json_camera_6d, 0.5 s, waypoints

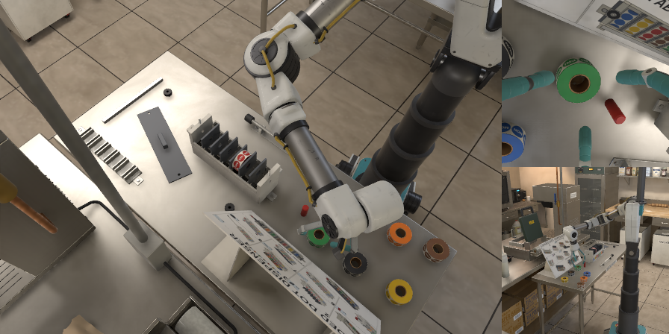R 179 158 984, -17 30 94, -62 -77 14, 78, tips 0 -45 199, 39 22 199, -39 22 199. Base. Camera 998, 1 -48 -88
{"arm": {"position": [0.179, 0.158, 0.984], "rotation": [-0.769, 0.556, -0.317, -0.617, -0.775, 0.138], "gripper": 0.078, "thumb": [0.000, -0.045, 0.199], "index": [0.039, 0.022, 0.199], "middle": [-0.039, 0.022, 0.199]}, "base": [0.000, 0.000, 0.000]}

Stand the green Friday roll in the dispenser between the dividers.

{"arm": {"position": [0.179, 0.178, 1.019], "rotation": [-0.774, 0.547, -0.319, -0.610, -0.778, 0.147], "gripper": 0.078, "thumb": [0.000, -0.045, 0.199], "index": [0.040, 0.023, 0.200], "middle": [-0.040, 0.023, 0.200]}, "base": [0.000, 0.000, 0.000]}
